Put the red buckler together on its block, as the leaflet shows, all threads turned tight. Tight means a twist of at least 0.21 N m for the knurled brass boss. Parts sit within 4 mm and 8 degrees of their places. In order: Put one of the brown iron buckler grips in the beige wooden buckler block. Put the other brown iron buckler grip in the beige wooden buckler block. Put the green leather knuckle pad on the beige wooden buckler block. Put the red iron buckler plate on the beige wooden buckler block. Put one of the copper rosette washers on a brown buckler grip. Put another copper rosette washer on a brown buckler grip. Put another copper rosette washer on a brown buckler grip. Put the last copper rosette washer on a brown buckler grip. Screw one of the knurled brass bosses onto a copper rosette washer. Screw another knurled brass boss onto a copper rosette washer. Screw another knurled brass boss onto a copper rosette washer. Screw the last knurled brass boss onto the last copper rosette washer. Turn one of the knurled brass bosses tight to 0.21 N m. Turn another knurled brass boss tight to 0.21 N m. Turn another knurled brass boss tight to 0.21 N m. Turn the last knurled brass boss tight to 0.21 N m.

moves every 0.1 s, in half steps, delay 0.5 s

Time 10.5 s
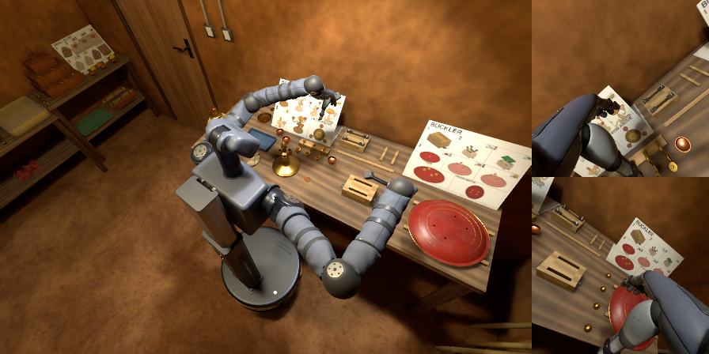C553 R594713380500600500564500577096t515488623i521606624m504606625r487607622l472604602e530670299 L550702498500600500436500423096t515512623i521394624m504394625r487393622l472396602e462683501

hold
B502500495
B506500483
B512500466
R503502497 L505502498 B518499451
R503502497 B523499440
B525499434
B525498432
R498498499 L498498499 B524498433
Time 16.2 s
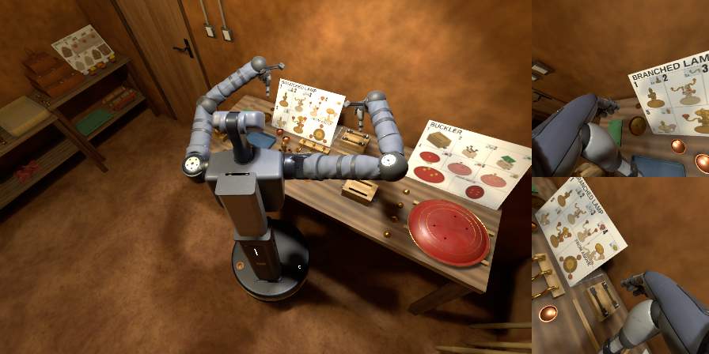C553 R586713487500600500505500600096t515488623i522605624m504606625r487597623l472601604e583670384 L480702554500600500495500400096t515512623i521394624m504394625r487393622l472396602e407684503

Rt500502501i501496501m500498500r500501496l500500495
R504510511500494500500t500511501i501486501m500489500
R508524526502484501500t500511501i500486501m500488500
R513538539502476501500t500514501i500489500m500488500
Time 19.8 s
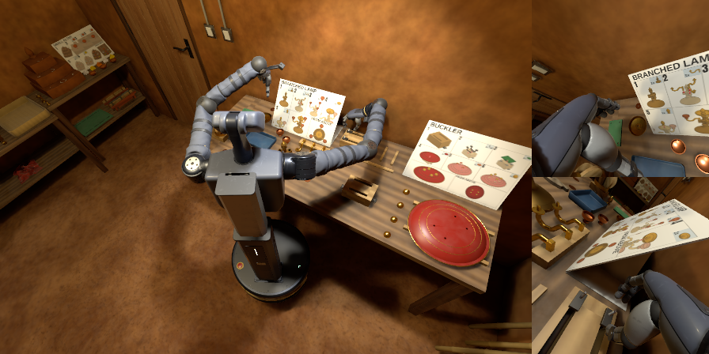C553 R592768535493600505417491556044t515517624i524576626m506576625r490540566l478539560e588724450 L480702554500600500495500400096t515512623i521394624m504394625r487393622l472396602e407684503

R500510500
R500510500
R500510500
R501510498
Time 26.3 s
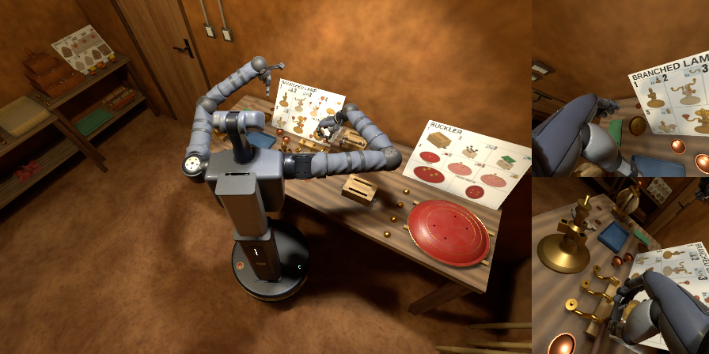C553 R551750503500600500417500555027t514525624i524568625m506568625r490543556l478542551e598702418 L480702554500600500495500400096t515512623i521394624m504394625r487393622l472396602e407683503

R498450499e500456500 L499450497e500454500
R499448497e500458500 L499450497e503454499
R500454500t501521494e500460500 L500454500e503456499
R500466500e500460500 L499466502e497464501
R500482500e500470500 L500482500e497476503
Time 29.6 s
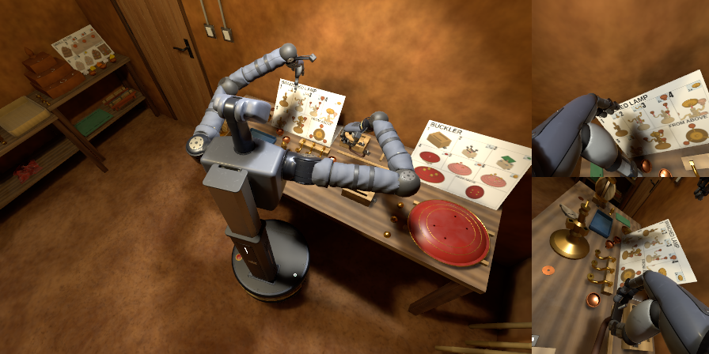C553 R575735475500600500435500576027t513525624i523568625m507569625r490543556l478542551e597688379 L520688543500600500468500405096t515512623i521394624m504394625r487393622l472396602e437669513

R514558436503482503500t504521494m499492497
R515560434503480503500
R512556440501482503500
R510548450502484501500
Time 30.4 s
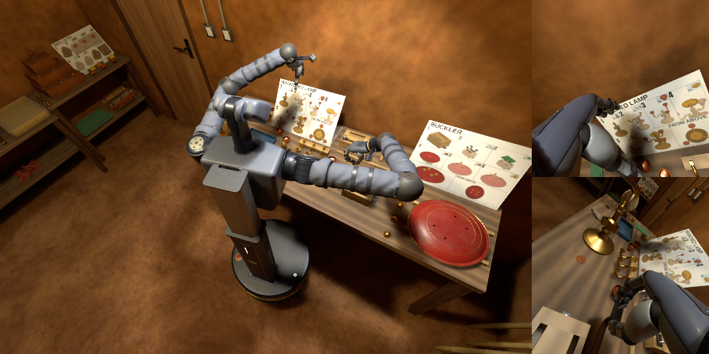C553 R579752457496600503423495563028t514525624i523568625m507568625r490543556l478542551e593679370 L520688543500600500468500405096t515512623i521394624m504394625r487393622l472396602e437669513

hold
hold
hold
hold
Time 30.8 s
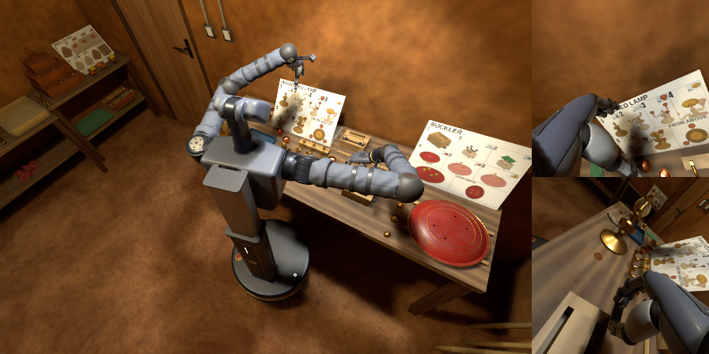C553 R581760449495600504417493556028t514525624i523568625m507568625r490543556l478542551e592677368 L520688543500600500468500405096t515512623i521394624m504394625r487393622l472396602e437669513

R502508501500498500500
R502516501
R503520499
R503518499
R500518500
R498518499
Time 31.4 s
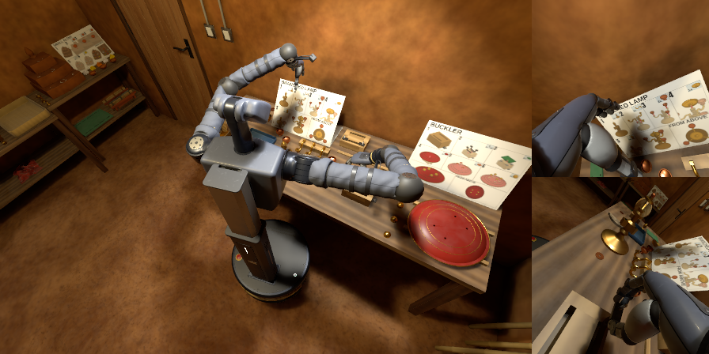C553 R581760448495600504417493556028t514525624i523568625m507568625r490543556l478542551e592677368 L520688543500600500468500405096t515512623i521394624m504394625r487393622l472396602e437669513

R497520501
R499520502
R500520500
R498518499
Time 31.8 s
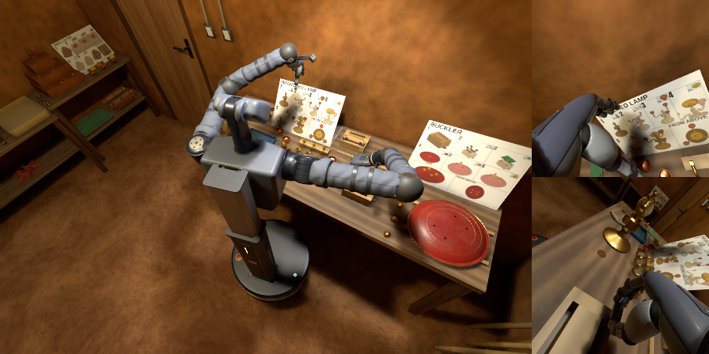C553 R581764448494600504417493555028t514525624i523568625m507568625r490543556l478542551e593679369 L520688543500600500468500405096t515512623i521394624m504394625r487393622l472396602e437669513

R497516501
R497514501
R500508500t501521494
hold
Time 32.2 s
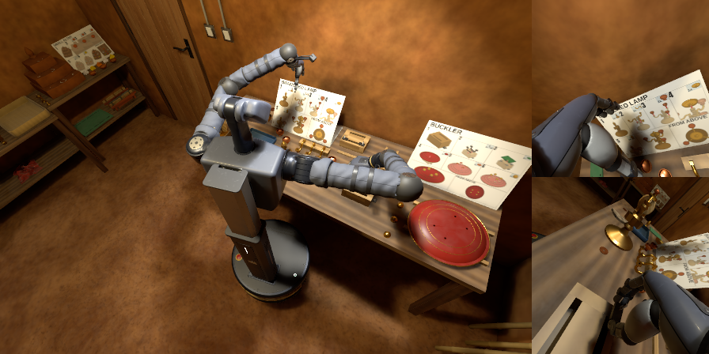C553 R581768449495600504417493555028t515525624i523568625m507568625r490543556l478542551e594681371 L520688543500600500468500405096t515512623i521394624m504394625r487393622l472396602e437669513

hold
hold
R499502502t501516496i499492498m500495499
Rt500505499i500497500m500498500
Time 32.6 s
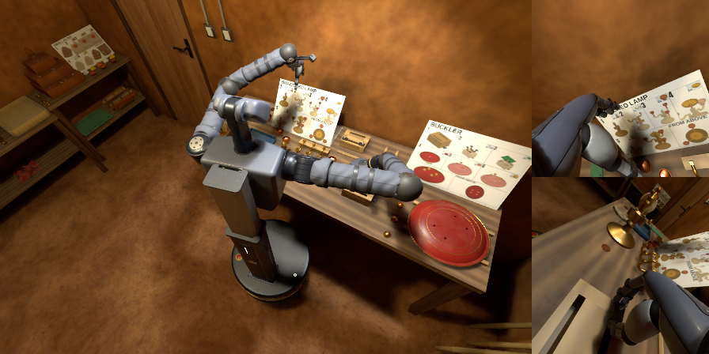C553 R581772448495600504417493555028t515525624i523568625m507568625r490543556l478542551e594682372 L520688543500600500468500405096t515512623i521394624m504394625r487393622l472396602e437669513

Rt500499500i500501500m500501500
Rt500498500i500502500m500503500
Rt500498500i500504500m500504500
Rt500497500i500505500m500505501
Rt500495500i500505500m500507501r500499502l501498502
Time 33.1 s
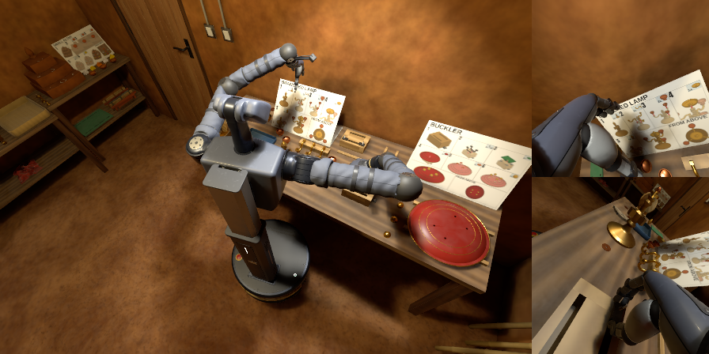C553 R581773448495600504417493555028t514525624i523568625m507568624r490543556l478542551e594682372 L520687543500600500468500405096t515512623i521394624m504394625r487393622l472396602e437669513

Rt500495500m500504501r500498506l500499503
Rt500495500i500502500r500500505l501498506
Rr500499503l500500504
R499496497t501498500r500500502l500500502
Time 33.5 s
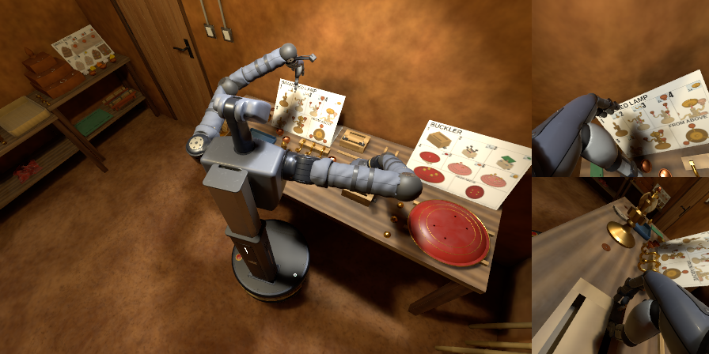C553 R581773449495600504417493555034t514522625i523571626m507571624r490543556l478542551e594682372 L520688543500600500468500405096t515512623i521394624m504394625r487393622l472396602e437669513

R499482497r500500502l500500502
R500464500r500500502
R499454502t500501500r500500502
R499450502t500502500r500500502l501500501
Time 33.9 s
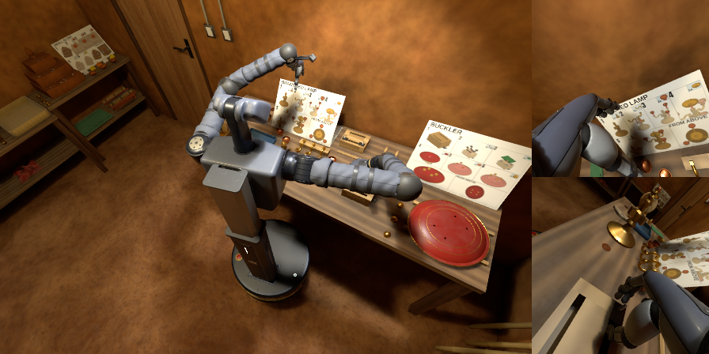C553 R581773449495600504417493555043t515517624i523575625m507576626r490541561l478540556e595682372 L520688543500600500468500405096t515512623i521394624m504394625r487393622l472396602e437669513

R500456500r500500502
R500466500r500499501l500500501
R500482500r500499501l500499501
R500494500
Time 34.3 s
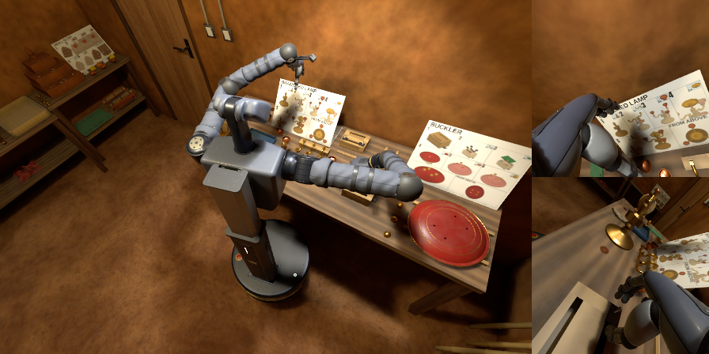C553 R581768449495600504417493555044t515516624i523575625m507576626r490541564l478540558e594681371 L520688543500600500468500405096t515512623i521394624m504394625r487393622l472396602e437669513

hold
hold
R500500524t499499500i500501500m500501500
R502502549
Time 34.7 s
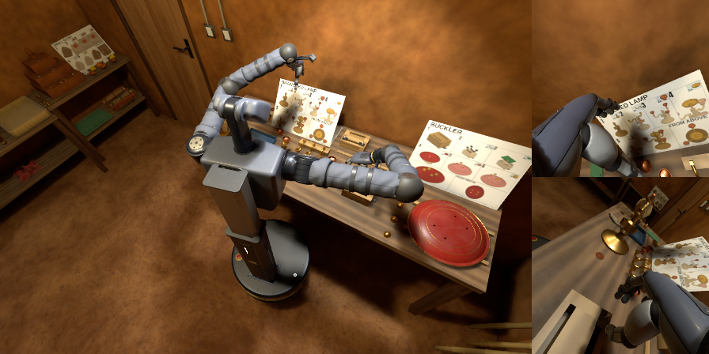C553 R581759449495600504417493555042t516518625i523575625m507576626r490540566l479540559e592677368 L520688543500600500468500405096t515512623i521394624m504394625r487393622l472396602e437669513

R501506571
R503508585
R502506596499500502500
R504506601
R503506603
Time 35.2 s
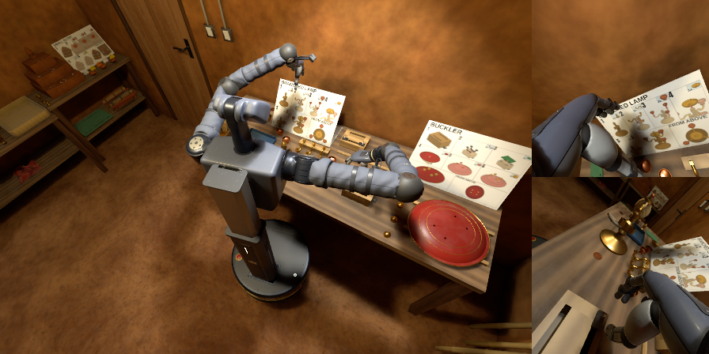C553 R581759450495600504417493555043t515518624i523575625m507576626r490540566l479539560e593678369 L520687543500600500468500405096t515512623i521394624m504394625r487393622l472396602e437669513

R502506605503500499500
R502506605e498548596
R502506605e492538600
R503506603500500500500e484534603
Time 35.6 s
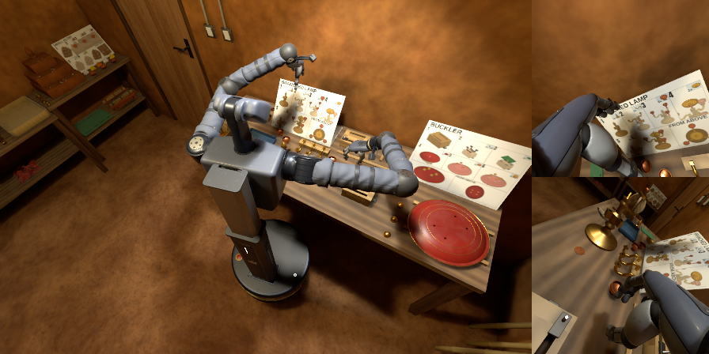C553 R582761471493600503417493555044t515517624i523576625m507577626r490540566l479539560e598691381 L520688543500600500468500405096t515512623i521394624m504394625r487393622l472396602e437669513

R502508600e477528602
R502508591e474518594
R502506578503500499500
R503504561
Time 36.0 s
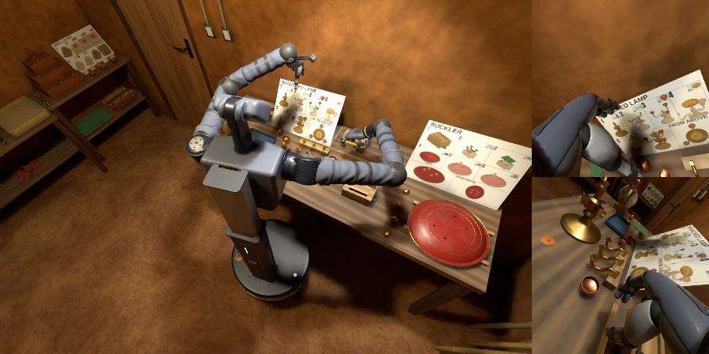C553 R583762493493600504417492555044t515517624i523576625m507577626r490540566l479539560e598705401 L520688543500600500468500405096t515512623i521394624m504394625r487393622l472396602e437669513

R501502545
R500500524
hold
hold
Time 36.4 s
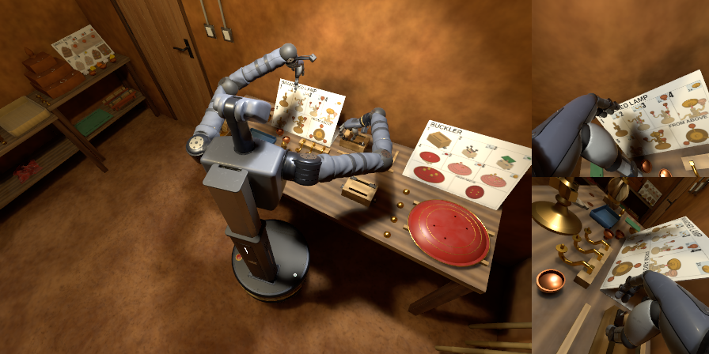C553 R583764514492600504417492555044t515517624i523576625m507577626r490540566l479539560e594711423 L520688543500600500468500405096t515512623i521394624m504394625r487393622l472396602e437669513

hold
hold
R500500500
R500504500
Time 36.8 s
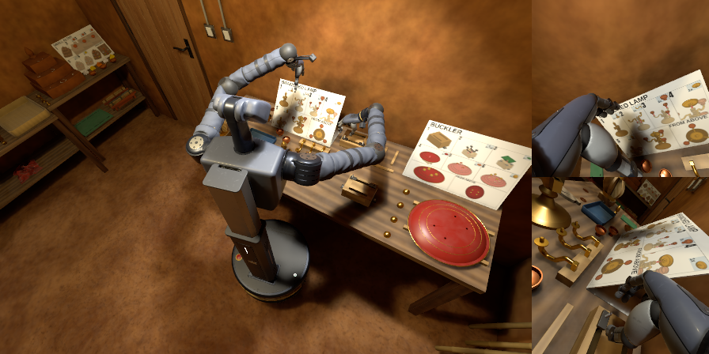C553 R584764522493600505417491555044t515517624i523576625m507577626r490540566l479539560e589712434 L520688543500600500468500405096t515512623i521394624m504394625r487393622l472396602e437669513

R500508500
R500512500
R500512500
R500512500
R500510500
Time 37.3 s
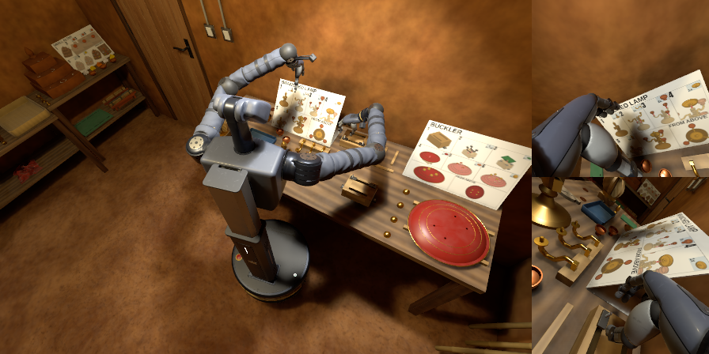C553 R584764522493600505417491555044t515517624i523576625m507577626r490540566l479539560e590712434 L520688543500600500468500405096t515512623i521394624m504394625r487393622l472396602e437669513

R500510500
R500510500
R500512500
R500512500
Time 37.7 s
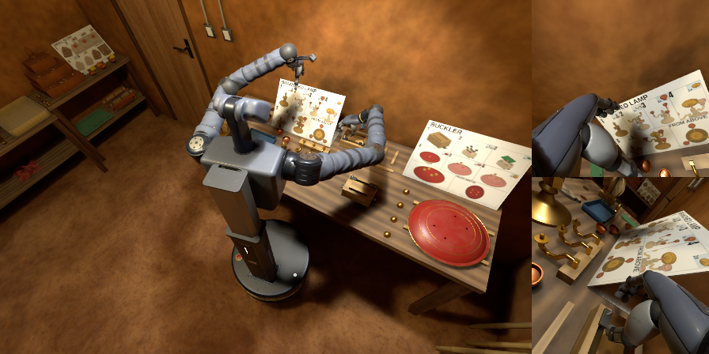C553 R584766522493600505417491555044t515517624i523576625m507577626r490540566l479539560e589713434 L520688543500600500468500405096t515512623i521394624m504394625r487393622l472396602e437669513

R500512500
R498510499
R498510499
R500512500
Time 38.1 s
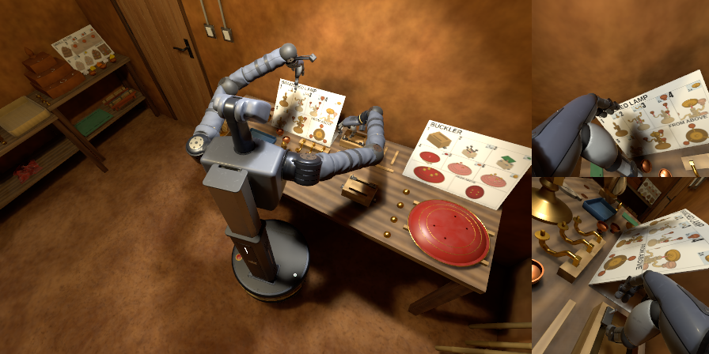C553 R584769522493600505417491555044t515517624i523576625m507577626r490540566l479539560e589714435 L520688543500600500468500405096t515512623i521394624m504394625r487393622l472396602e437669513

R500512500
R500510500
R500510500
R500512500
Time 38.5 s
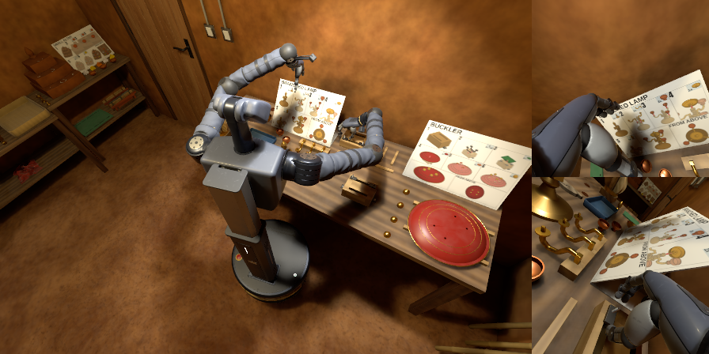C553 R584771522493600505417491555044t515517624i523576625m507577626r490540566l479539560e588715435 L520688543500600500468500405096t515512623i521394624m504394625r487393622l472396602e437669513

R500512500
hold
hold
Rt500503500i500497500m500497500
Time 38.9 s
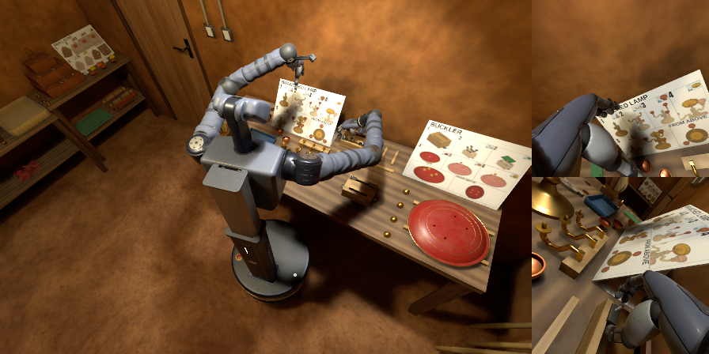C553 R584774522493600505417491555044t515517624i523576625m507577626r490540566l479539560e587716435 L520688543500600500468500405096t515512623i521394624m504394625r487393622l472396602e437669513

R500502500t500505500i500495500m500494500
Rt500505500i500495500
Rt500505500i500495500m500494500
Rt500505500i501500500m499500500
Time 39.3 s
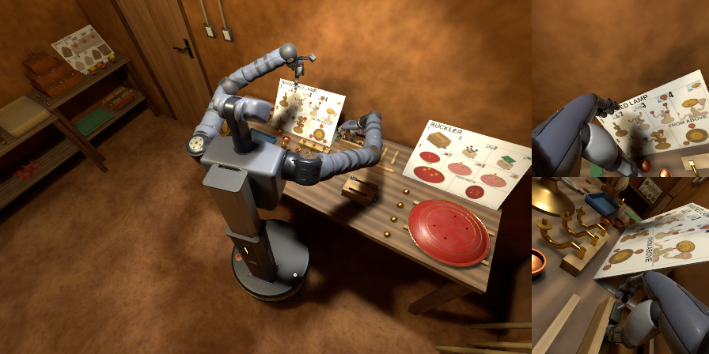C553 R584776522493600505417491555044t515517624i523576625m507577626r490540566l479539560e587717436 L520687543500600500468500405096t515512623i521394624m504394625r487393622l472396602e437669513

Rt500505500i500501500
Rt500506500
Rt500506500
Rt500506499i500496500m500496499
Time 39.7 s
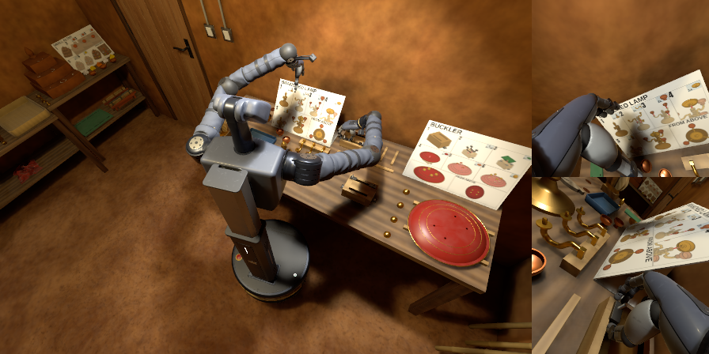C553 R584776522493600505417491555037t515520625i523572626m507572626r490540566l479539560e587717436 L520688543500600500468500405096t515512623i521394624m504394625r487393622l472396602e437669513

Rt500507498i500494499m500494498r500501498l500501498
Rt501508498i500493499m500493498r500500497
Rt501509498l501500497
Rt501511497r500500497l500500498
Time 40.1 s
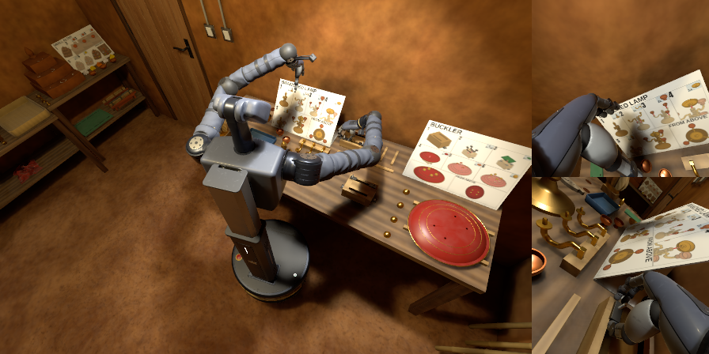C553 R584776522493600505417491555033t515524625i524572626m506573626r490540566l479539560e587717436 L520687543500600500468500405096t515512623i521394624m504394625r487393622l472396602e437669513

Rt501512497m500494499l500500498
hold
Rt501514497i499494499m500493499r499501498l500501498
R498500499498500499500
R497498501495500496500t501516496i499493499m500492498r500501498l501501498
R497496501496500494500t501517495i499493498m500491497r500501498
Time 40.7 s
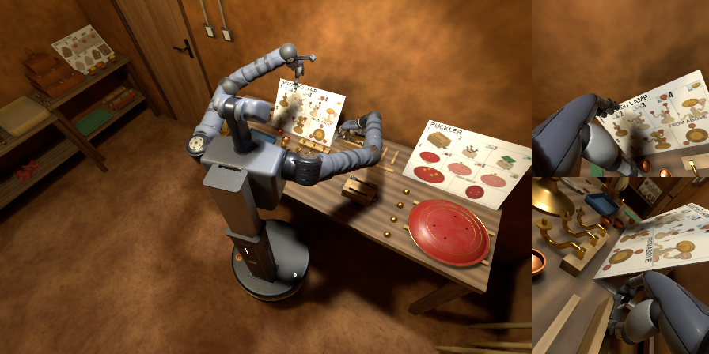C553 R584776522493600505417491555030t515525624i524569625m506571625r491540562l479539556e587717436 L520687543500600500468500405096t515512623i521394624m504394625r487393622l472396602e437669513

R497492501498500495500t502519495i499492498m500490497r500501498l500501498
R498484499t502520495i499492498r500501498
R498478499498500499500t502521494i499491498m500489496r500501498
R499472502
R499472502
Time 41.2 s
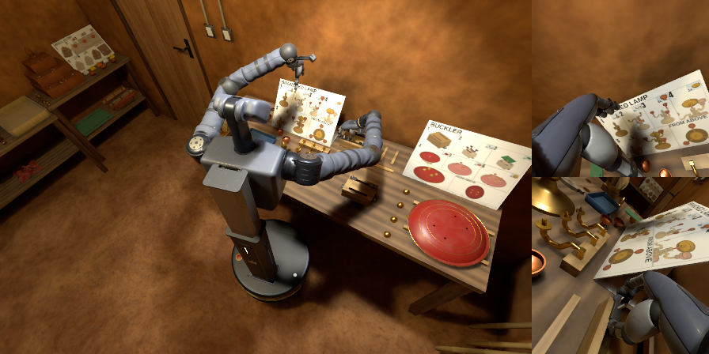C553 R584776522494600503417493555029t515525624i524568626m506570625r490541560l479541554e587717436 L520688543500600500468500405096t515512623i521394624m504394625r487393622l472396602e437669513

R500466500e509480495
R500460500
R498454495t502522494r500501499l500500499
R497448488
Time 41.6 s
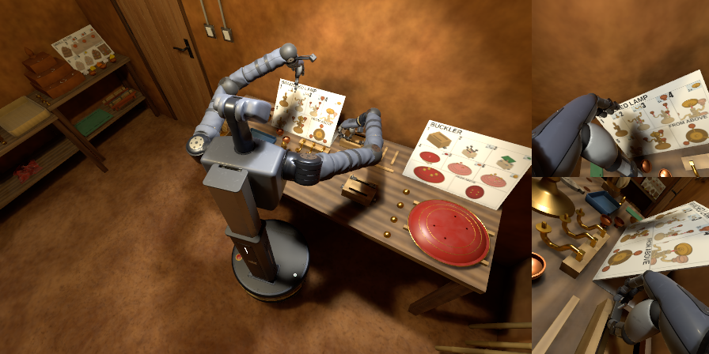C553 R584773522496600502417495555028t515526624i524568625m506569625r490543557l478542552e588716436 L520688543500600500468500405096t515512623i521394624m504394625r487393622l472396602e437669513

R495442467
R493442444
R490446421
R488452406
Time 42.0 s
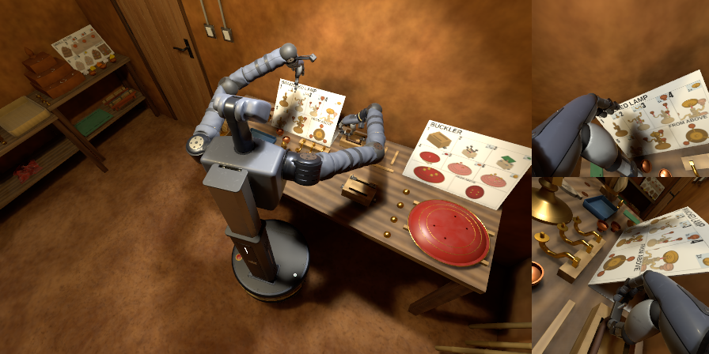C553 R584765522496600502417495555028t515526624i524568625m507569625r490543557l478542552e589712435 L520688543500600500468500405096t515512623i521394624m504394625r487393622l472396602e437669514

R487464399e525466397
R486478397e518460394
R485488394501500503500
R485496394
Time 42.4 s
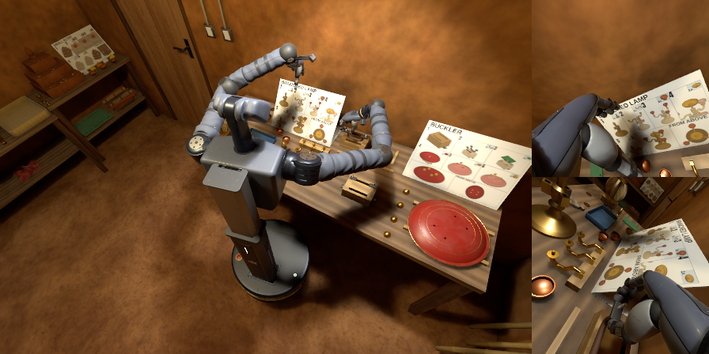C553 R583753514496600503417495555027t515526625i524569625m507569625r490543556l478542551e594708426 L520688543500600500468500405096t515512623i521394624m504394625r487393622l472396602e436669514

R486500392
R486500392
R486504392
R485510394
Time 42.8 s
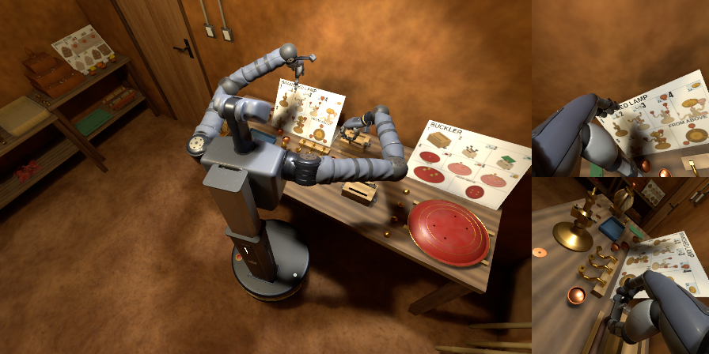C553 R580747492496600503417495555027t515526625i524569625m507569625r490543556l478542551e599701404 L520688543500600500468500405096t515512623i521394624m504394625r487393622l472396602e437669513

R487522399
R488538406
R488544415
R491542428
